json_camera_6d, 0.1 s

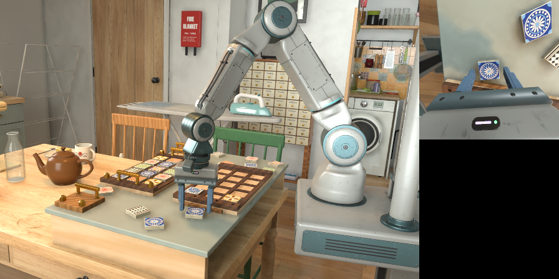R -39 185 1036, -4 97 24, -99 -7 12, 64. Base. Camera 556, 4 -97 -23
{"arm": {"position": [-0.039, 0.185, 1.036], "rotation": [-0.132, 0.231, -0.964, -0.991, -0.068, 0.119], "gripper": 0.064}, "base": [0.000, 0.000, 0.000]}

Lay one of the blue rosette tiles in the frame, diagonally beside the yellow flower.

{"arm": {"position": [-0.039, 0.191, 1.037], "rotation": [-0.132, 0.227, -0.965, -0.990, -0.071, 0.119], "gripper": 0.064}, "base": [0.000, 0.000, 0.000]}
